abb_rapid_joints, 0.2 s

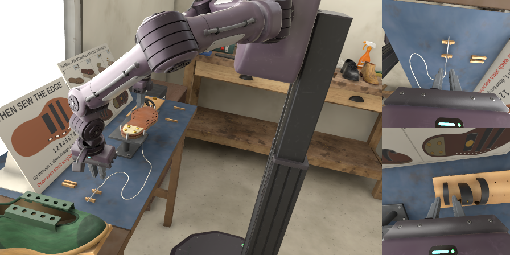R joints 75 37 -108 71 -60 -3 -54, 522 -252 62, 0 0 -100, -1 -100 0, 27. L joints 78 56 -120 83 -40 15 28, 458 296 60, 0 -34 -94, 100 -1 0, 14. Torso joints 863. Base. Camera 109 1043 646, 12 -89 -44, -97 -20 14
T_ROB_R: MoveAbsJ [74.6,36.9,-108.1,71.2,-60.0,-3.3,-53.8], vmax, fine, tool0;
T_ROB_R: g_MoveTo 27.4;
T_ROB_L: MoveAbsJ [78.4,56.4,-120.1,83.4,-40.2,15.2,28.5], vmax, fine, tool0;
T_ROB_L: g_MoveTo 14.3;
Set_torso [862.5];
Set_base [0.0,0.0,0.0];

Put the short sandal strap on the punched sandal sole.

T_ROB_R: MoveAbsJ [73.2,35.9,-108.5,69.2,-58.5,-3.3,-54.5], vmax, fine, tool0;
